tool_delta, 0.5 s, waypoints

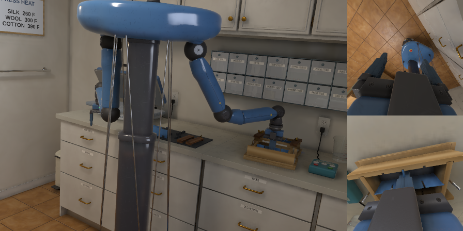R 598 522 1720, 0 100 0, -90 0 44, 3. L -411 499 1912, 0 100 0, 99 0 11, 94. Base. Camera 591, 2 21 98, 100 -9 0

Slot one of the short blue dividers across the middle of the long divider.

R500500501500500500513 L500500499500500500500 B500500500
